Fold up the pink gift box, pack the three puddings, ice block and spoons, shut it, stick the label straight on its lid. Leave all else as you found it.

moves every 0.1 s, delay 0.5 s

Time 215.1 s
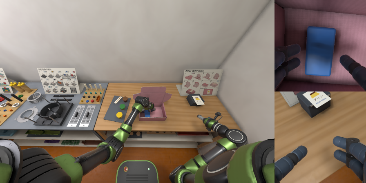C548 R629659328532567567588505453040t500471645i512528647m488528646e559657242 L527691362499598520600500501061t500540646i512462647m488462646e467648276 E500548

L435489506516506493500
L434492511513507493500
L436494517509507494500
L437496521505507495500
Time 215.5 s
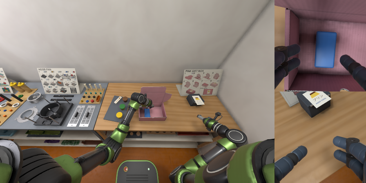C548 R629659328531567567588505453040t500471645i512528647m488528646e558657242 L519677362504596527600497498061t500540646i512462647m488461646e464649274 E500548

L439497526502507496500
L441498530500507498500
L448500538499508501500
L457503545499508504500
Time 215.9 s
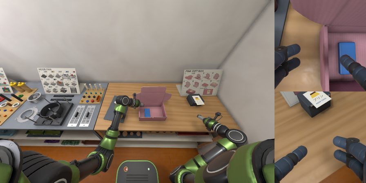C548 R629659328531567567588505453040t500471645i512528647m488528646e559657242 L499673365514589543599489490061t500540646i512462647m488461646e454654265 E500548

L472505553498507508500
L485507555498506511500
L495507549498504512500
L499506539499503511500
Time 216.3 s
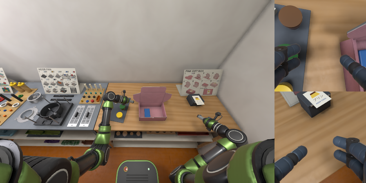C548 R629659328531567567588505453040t500471645i512528647m488528646e559657242 L478673374522587544597485481061t500540646i512462647m488461646e448653269 E500548

L500503523
hold
hold
hold
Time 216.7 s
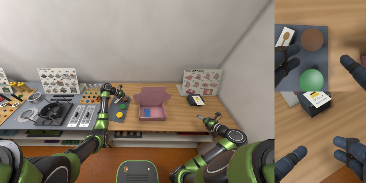C548 R629659328532567567588505453040t500471645i512528647m488528646e559657242 L469675391518590540596493473061t500540646i512462647m488461646e445645287 E500548

L500499499
hold
hold
L500510499t500503500i500497500m500497501
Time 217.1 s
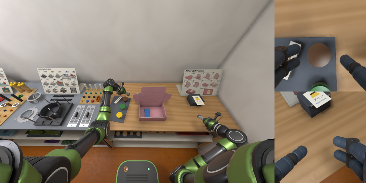C548 R629659328532567567588505453040t500471645i512528647m488528646e559657242 L468676399512591539596500471061t500540646i512462647m488461646e446638297 E500548

L500521499m500497501
L500531499t500503500m500497500
L500532499
L500531499
L499529498
L499526499
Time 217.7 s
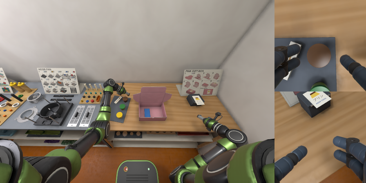C548 R629659328532567567588505453040t500471645i512528647m488528646e559657242 L469677400512591539596500471062t500540646i512461647m488461647e446638297 E500548

L499523499
L500515499
hold
hold
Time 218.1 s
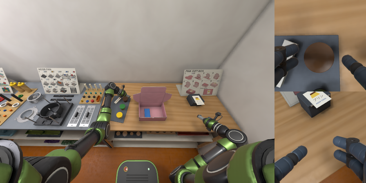C548 R629659328532567567588505453040t500471645i512528647m488528646e559657242 L469687400512591539596500471067t500543646i512459647m488458647e447639296 E500548

hold
hold
Lt500492500i500508500m500508500
Lt500488500i500512500m500512500
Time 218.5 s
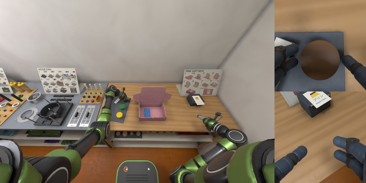C548 R629659328532567567588505453040t500471645i512528647m488528646e559657242 L469696400512591539596500471067t500543646i512459647m488458647e446639297 E500548

Lt500488500i500512500m500512500
Li500507500
L499499499t500498499i500502499m500500499
Lt500494498i500505498m500502499
Lt500490497i500508497m500505498
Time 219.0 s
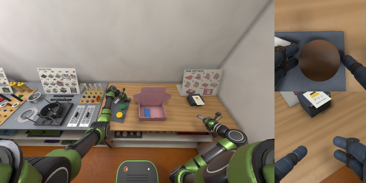C548 R629659328532567567588505453040t500471645i512528647m488528646e559657242 L469696400512591539596500471065t500541646i512460647m488459647e447639297 E500548

Lt500491498i500508498
Lt500489498i500511498m500508499
Lt500490498
L500491499
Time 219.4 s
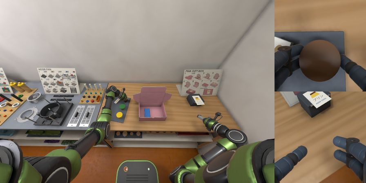C548 R629659328532567567588505453040t500471645i512528647m488528646e559657242 L469696400512591539596500471049t500534646i512467647m488468647e447639296 E500548

L500476499
L500461498
L500451496501501500500
L501451485502504499500
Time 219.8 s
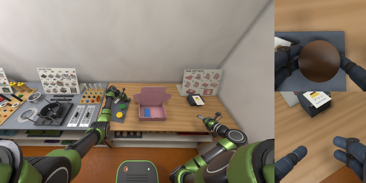C548 R629659328532567567588505453040t500471645i512528647m488528646e559657242 L469696400512591539596500471047t500532645i512467646m488468646e446639296 E500548

L502457469505508498500
L503468451507513496500
L505477439509516495500
L513484435509517495500
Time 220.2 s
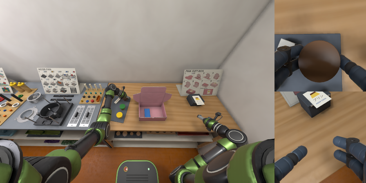C548 R629659328532567567588505453040t500471645i512528647m488528646e559657242 L469688399512591539596500471047t500532645i512467646m488468646e447639296 E500548

L524488437509516496500
L538491446507513497500
L551494458504509498500
L561497469502506499500
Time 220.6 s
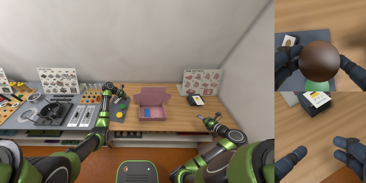C548 R629659328531567567588505453040t500471645i512528647m488528646e559657242 L470675389518588543592500462047t500532645i512468646m488468646e446643289 E500548

L566498476500503500500
L568499480500502501500
L568499481500502501500
L569499484499503501500
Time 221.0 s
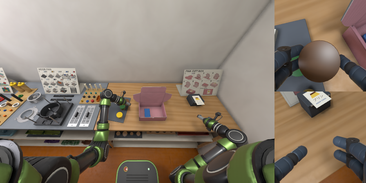C548 R629659328532567567588505453040t500471645i512528647m488528646e559657242 L479670370529583548585501447047t500532645i512468646m488468646e447652272 E500548

L569500488498506502500
L569502494496510503500
L569504501495513504500
L568505506494516505500
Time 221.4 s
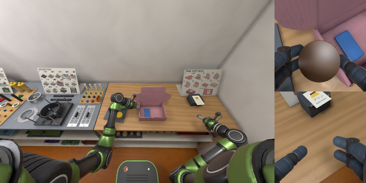C548 R629659328532567567588505453040t500471645i512528647m488528646e559657242 L501670362530583547583502444047t500532645i512468646m488468646e452653266 E500548

L567506510493519505500
L561505511493519505500
L550504510494516504500
L535502507496511503500
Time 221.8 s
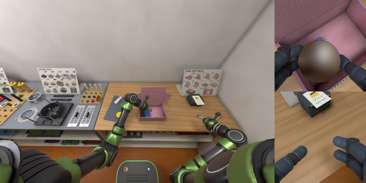C548 R629659328532567567588505453040t500471645i512528647m488528646e559657242 L525671359531585542578503438047t500532645i512468646m488468646e459652270 E500548

L518500503498506501500
hold
hold
hold
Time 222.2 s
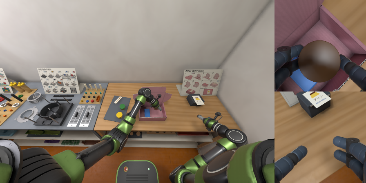C548 R629659328532567567588505453040t500471645i512528647m488528646e559657242 L547673362533590529563502423047t500532645i512468646m488468646e473642285 E500548

hold
L498514499
L498528499
L497542499
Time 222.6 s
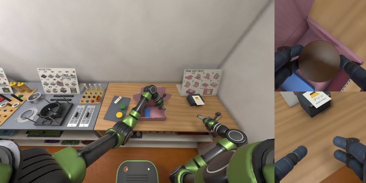C548 R629659328532567567588505453040t500471645i512528647m488528646e558657242 L554674363533591524557500418047t500532645i512468646m488468646e479635292 E500548

L498545499
L498542499
L498535499
L498527499
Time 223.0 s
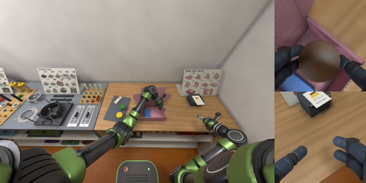C548 R629659328531567567588505453040t500471645i512528647m488528646e559657242 L554676363533591524557500418047t500532645i512468646m488468646e479635292 E500548

L498520499
L499512499
hold
hold
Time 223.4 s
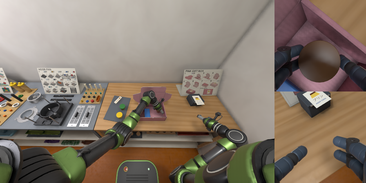C548 R629659328532567567588505453040t500471645i512528647m488528646e559657242 L553691364533591523557500418047t500532645i512468646m488468646e479635291 E500548

hold
L499499498t500493499i500508499m500506499
L499498499t500498500i500503500m500502500
Lt500501500i500499500m500499500
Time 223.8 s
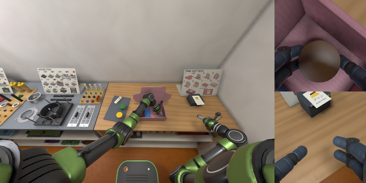C548 R629659328531567567588505453040t500471645i512528647m488528646e559657242 L553698364533591524557500418047t500532645i512468646m488468646e479635292 E500548

L499495499t500502500i500498500m500498500
L499486499t500503500i500497500m500497500
L499475499t500503500i500497500m500496500
L499465499t500503500i500497500
L499459499i500499500
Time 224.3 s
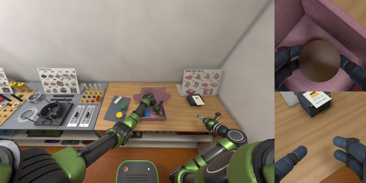C548 R629659328531567567588505453040t500471645i512528647m488528646e559657242 L553698364533591524557500418048t500533645i512467647m488468646e479635292 E500548

L496453498500499500500m500499500
L491451496500496500500
L477462491500489500500t500501500
L464478486501483500500
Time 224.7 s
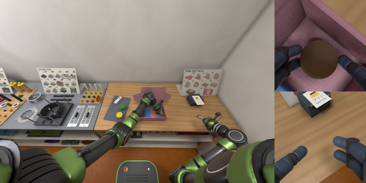C548 R629659328531567567588505453040t500471645i512528647m488528646e559657242 L553693364533591524558500418055t500536645i512464647m488464646e479635291 E500548

L453492483501478500500
L449498483502476499500
L448500485502475499500
L449501488502475500500
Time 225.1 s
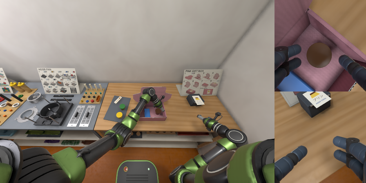C548 R629659328531567567588505453040t500471645i512528647m488528646e558657242 L552678363533591525560501420057t500538645i512463647m488463646e478636291 E500548

L450501492501475500500
L450501496501475500500
L450501499502475500500
L449500502502475500500
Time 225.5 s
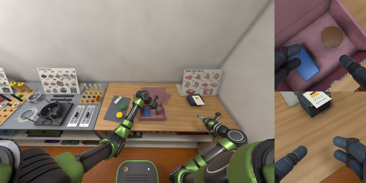C548 R629659328531567567588505453040t500471645i512528647m488528646e559657242 L537674358526591533578501437058t500538645i512463647m488463646e469646280 E500548

L449500504502476500500
L449500505502476500500
L450501506502475500500
L450501506502475500500
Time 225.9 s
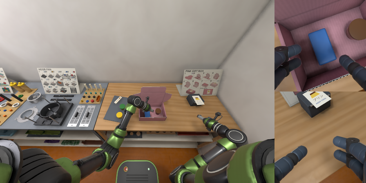C548 R629659328531567567588505453040t500471645i512528647m488528646e559657242 L520675356515590541592502462058t500538645i512463647m488463646e460652268 E500548

L450500506502475500500
L449500507502475500500
L449500509502475500500
L450500513502476500500
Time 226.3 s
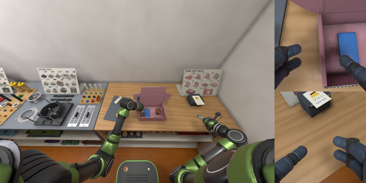C548 R629659328531567567588505453040t500471645i512528647m488528646e559657242 L503675358503589545599502489058t500538645i512463647m488463646e455655260 E500548

L452500522502477500500
L456501531502478500500
L464500535502482500500
L474499533501487500500
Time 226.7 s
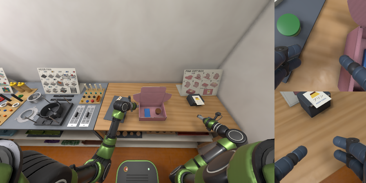C548 R629659328531567567588505453040t500471645i512528647m488528646e559657242 L486675360490588546598501519058t500538645i512463647m488463646e451656254 E500548

L485499522
hold
L498499502501499501500
hold
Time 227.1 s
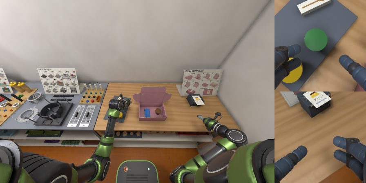C548 R629659328532567567588505453040t500471645i512528647m488528646e559657242 L470676368479588543590500544058t500538645i512463647m488463646e450656256 E500548

hold
hold
L499511499t500505500i500495500m500495500
L499522499
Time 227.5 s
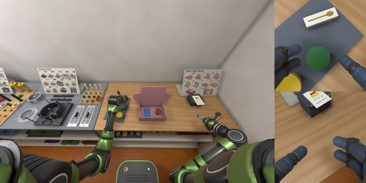C548 R629659328532567567588505453040t500471645i512528647m488528646e559657242 L464676375475588541586500551058t500538645i512463647m488463646e451655262 E500548

L499531498
L499532498
L500531499
L500529499
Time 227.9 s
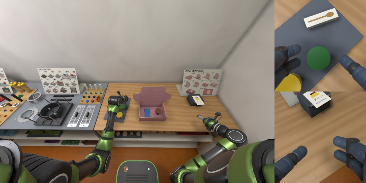C548 R629659328532567567588505453040t500471645i512528647m488528646e559657242 L465675375474587542586500552058t500538645i512463647m488463646e451655262 E500548

L500526499
L499523499
L499515499
L499508499
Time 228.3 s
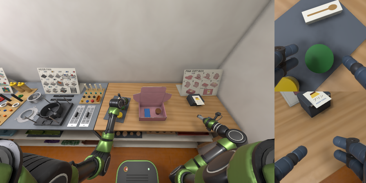C548 R629659328532567567588505453040t500471645i512528647m488528646e559657242 L464685375474587542586501552067t500543645i512458647m488458646e450655260 E500548

hold
hold
hold
Lt500496500i500504500m500504500
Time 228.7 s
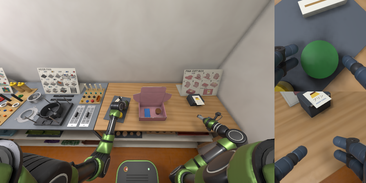C548 R629659328532567567588505453040t500471645i512528647m488528646e559657242 L464694375474587542586501552067t500543645i512458647m488458646e450655258 E500548

Lt500488500i500512500m500512500
Lt500488500i500512500m500512500
Lt500488500i500512500m500512500
Lt500499500i500501500m500499500
Lt500495499i500504499m500501499
Lt500491498i500507498m500505499
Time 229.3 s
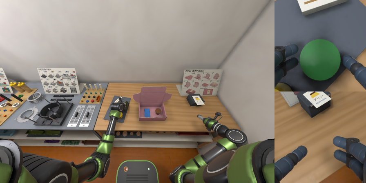C548 R629659328532567567588505453040t500471645i512528647m488528646e559657242 L464696375474587542586500552066t500542645i512459647m488459646e450656258 E500548

Li500508498m500506499
Lt500489498i500511498m500509499
Lt500489498
L500496499
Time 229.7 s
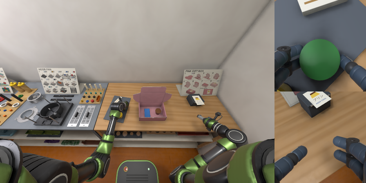C548 R629659328532567567588505453040t500471645i512528647m488528646e559657242 L464696375474587542586500552051t500535646i512466647m488467647e450656258 E500548

L500485499
L500471499
L500458499
L501452496
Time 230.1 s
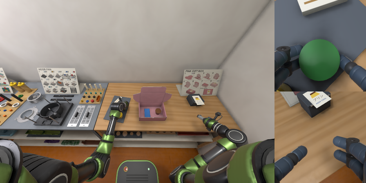C548 R629659328532567567588505453040t500471645i512528647m488528646e559657242 L464696375474587542586500552049t500533645i512466647m488468646e450656258 E500548

L504449489
L509449480500501500500
L519453471500503500500
L530460467500505500500
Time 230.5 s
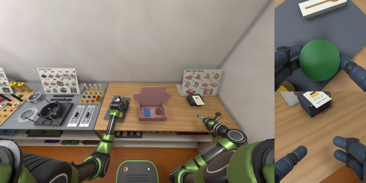C548 R629659328532567567588505453040t500471645i512528647m488528646e559657242 L465690375474587542586500552048t500533645i512466647m488468647e450655258 E500548

L543471470499507500500
L554482478499509500500
L562491487499510500500
L564496493500510500500
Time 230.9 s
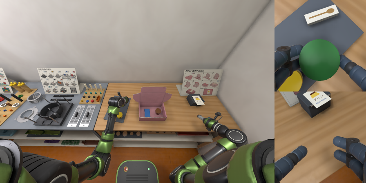C548 R629659328532567567588505453040t500471645i512528647m488528646e559657242 L466673371475587542586500551048t500533645i512466647m488468647e451655259 E500548

L565499495500510499500
L565499496500510499500
L565502498500511499500
L565504502500511499500
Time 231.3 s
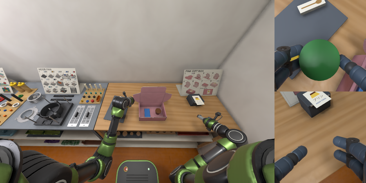C548 R629659328532567567588505453040t500471645i512528647m488528646e559657242 L481664363478587544590501544048t500533645i512466647m488468647e453655258 E500548

L563508508500511499500
L561512514500510500500
L557515519500510500500
L553517522500509499500
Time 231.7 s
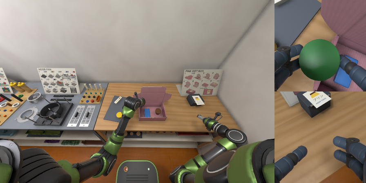C548 R629659328532567567588505453040t500471645i512528647m488528646e559657242 L504664361483587546594501533048t500533645i512466647m488468647e458654262 E500548

L544516520500507499500
L534513516500506499500
L520508509
hold
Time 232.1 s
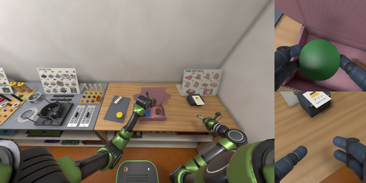C548 R629659328532567567588505453040t500471645i512528647m488528646e559657242 L525667365489587547598501522048t500533645i512466647m488468647e466651268 E500548

hold
hold
hold
L499513500
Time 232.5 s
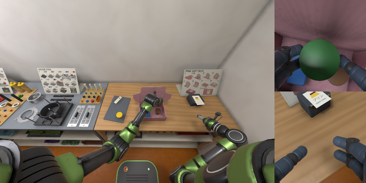C548 R629659328532567567588505453040t500471645i512528647m488528646e558657242 L540673371492588548599501513048t500533645i512466647m488468647e474646276 E500548

L500528500
L500542499
L500546499
L500542498
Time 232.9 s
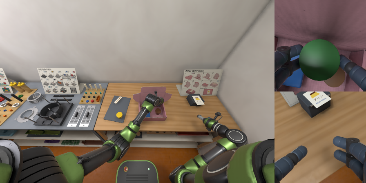C548 R629659328532567567588505453040t500471645i512528647m488528646e559657242 L541673372494588548599501512048t500533645i512466647m488468647e476645277 E500548

L500535499
L499527499
L499520499
L499512499
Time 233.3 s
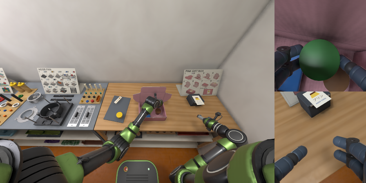C548 R629659328531567567588505453040t500471645i512528647m488528646e559657242 L542683373493588548599501513048t500533645i512466647m488468647e475645276 E500548

hold
hold
hold
Lt500492499i500508499m500506499
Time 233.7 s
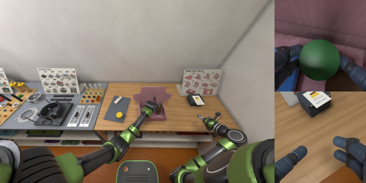C548 R629659328532567567588505453040t500471645i512528647m488528646e559657242 L542695373493588548599501512048t500533645i512466647m488468647e475646276 E500548

L499499499t500497500i500503500m500502500
L499498499t500501500i500499500m500499500
L499496499t500502500i500498500m500498500
L499486499t500503500i500497500m500497500
L499476499t500503500i500497500m500497500
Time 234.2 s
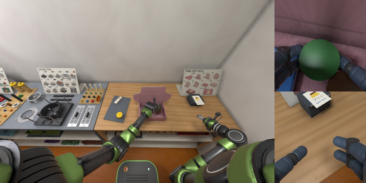C548 R629659328532567567588505453040t500471645i512528647m488528646e559657242 L542697373494587548599500512048t500533645i512466647m488468647e474646276 E500548

L499466499t500503500m500497500
L499461498i500499500
L497454497
L493451494
